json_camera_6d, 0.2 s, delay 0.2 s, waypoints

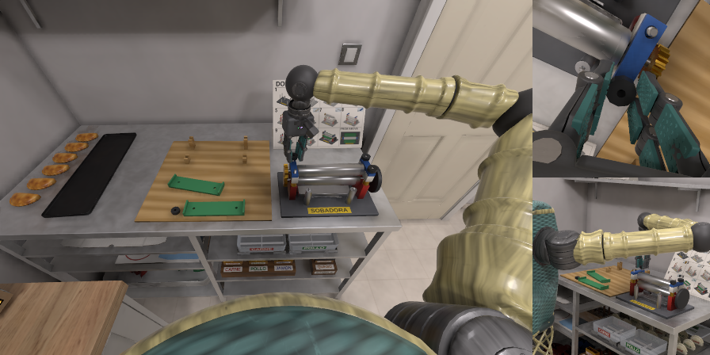R 92 -81 721, 0 70 71, -98 15 -15, 27. Base. Head -19 45. Camera 1493, 0 -70 -71
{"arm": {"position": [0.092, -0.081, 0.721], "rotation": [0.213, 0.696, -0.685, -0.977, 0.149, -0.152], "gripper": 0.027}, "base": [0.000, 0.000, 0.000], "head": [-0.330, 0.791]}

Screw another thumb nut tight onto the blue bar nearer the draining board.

{"arm": {"position": [0.093, -0.078, 0.725], "rotation": [0.213, 0.696, -0.686, -0.977, 0.155, -0.146], "gripper": 0.017}, "base": [0.000, 0.000, 0.000], "head": [-0.322, 0.790]}
